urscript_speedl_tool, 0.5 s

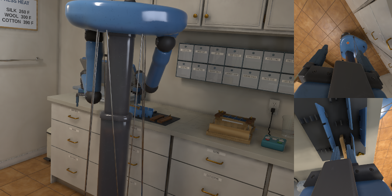R -34 494 2118, 1 100 0, -55 0 -83, 24. L -411 500 1913, 0 100 0, 99 0 11, 94. Base. Camera 591, 2 21 98, 100 -9 0

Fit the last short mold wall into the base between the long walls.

speedl(in_tool([-0.016, 0.002, 0.020, 0.00, -0.01, -0.03]), a=5) # right
rq_move(190) # right
speedl(in_tool([0.000, 0.000, 0.000, 0.00, 0.00, 0.00]), a=5) # left
rq_move(0) # left
set_base([0.000, 0.000, 0.000])
